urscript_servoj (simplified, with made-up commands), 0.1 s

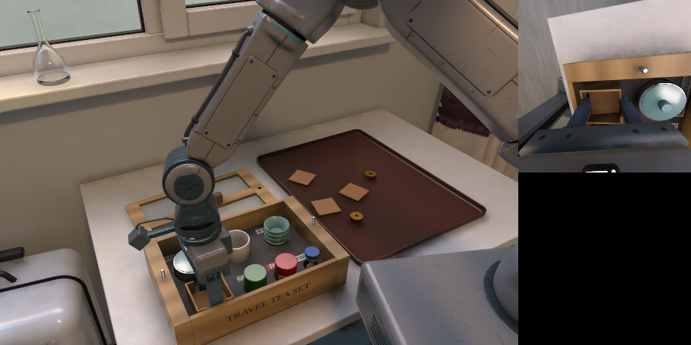R joints -42 50 33 107 -32 39 -17, 225 443 55, -13 -6 -99, 94 33 -14, 53. Torso joints 532. Base. Camera -236 413 594, 83 -10 -55, -12 -99 -1
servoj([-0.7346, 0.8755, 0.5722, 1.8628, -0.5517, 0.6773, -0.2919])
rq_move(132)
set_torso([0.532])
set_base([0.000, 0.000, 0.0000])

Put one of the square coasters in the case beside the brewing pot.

servoj([-0.7338, 0.8764, 0.5723, 1.8605, -0.5519, 0.6789, -0.2932])
rq_move(97)
set_base([0.000, 0.000, 0.0004])
